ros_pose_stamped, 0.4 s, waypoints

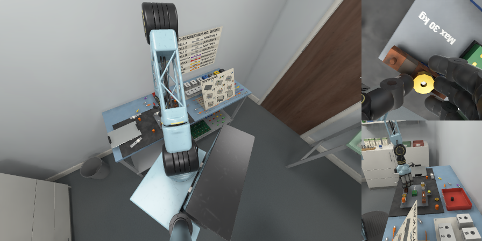R 396 -332 84, 0 0 -100, 6 -100 1, 25, tips 0 -22 175, 30 17 177, 0 25 179, -30 15 177. Base. Camera -24 140 967, 28 -50 -82, -87 -49 0
pose: {position: {x: 0.3964, y: -0.3320, z: 0.0838}, orientation: {x: 0.999, y: 0.032, z: 0.001, w: 0.002}}
gripper: {position: 0.0246}
thumb: {thumb_x: 0.0000, thumb_y: -0.0224, thumb_z: 0.1753}
index: {index_x: 0.0303, index_y: 0.0166, index_z: 0.1767}
middle: {middle_x: 0.0000, middle_y: 0.0255, middle_z: 0.1790}
ring: {ring_x: -0.0303, ring_y: 0.0155, ring_z: 0.1765}
base: {forward: 0.0000, left: 0.0000, turn_left: 0.000}

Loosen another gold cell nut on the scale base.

pose: {position: {x: 0.3949, y: -0.3332, z: 0.0838}, orientation: {x: 0.881, y: 0.473, z: 0.000, w: 0.001}}
gripper: {position: 0.0099}
thumb: {thumb_x: 0.0000, thumb_y: -0.0150, thumb_z: 0.1728}
index: {index_x: 0.0303, index_y: 0.0168, index_z: 0.1768}
middle: {middle_x: 0.0000, middle_y: 0.0154, middle_z: 0.1760}
ring: {ring_x: -0.0303, ring_y: 0.0145, ring_z: 0.1765}
base: {forward: 0.0001, left: -0.0001, turn_left: 0.000}
